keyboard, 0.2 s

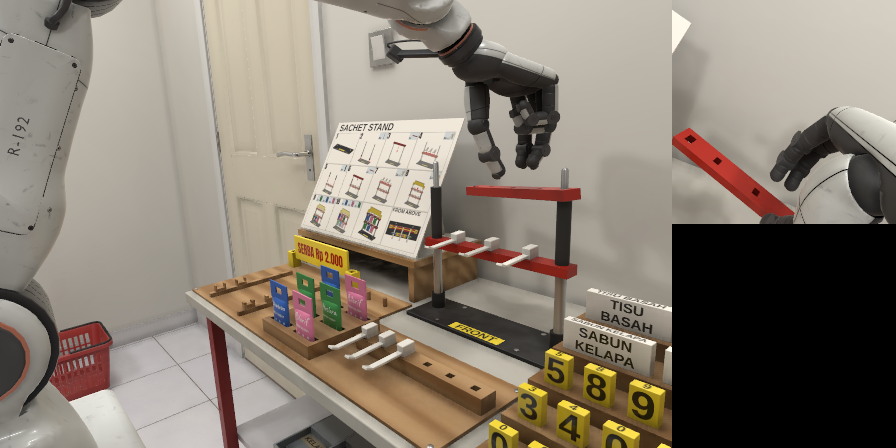R 275 93 773, 16 99 1, 91 -15 40, 38, tips 21 37 177, 34 96 178, 9 96 178, -14 57 93, -30 55 85. Base. Camera 376, -1 22 97, 100 7 0

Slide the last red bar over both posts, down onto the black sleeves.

> d7 f5 k2 e6 j1
